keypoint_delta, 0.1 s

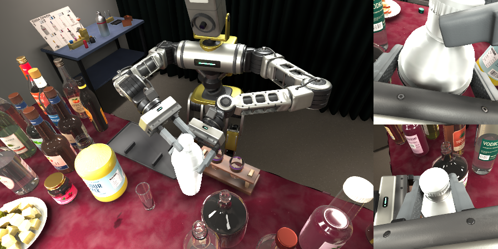R -46 444 410, 65 50 -57, -66 0 -75, 38. L -49 518 404, -61 31 -73, -77 -2 64, 94. Base. Camera 694, -6 68 73, 100 9 0

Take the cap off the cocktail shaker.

R499477503495494491508494506 L500515501511509494496505507 B500500500
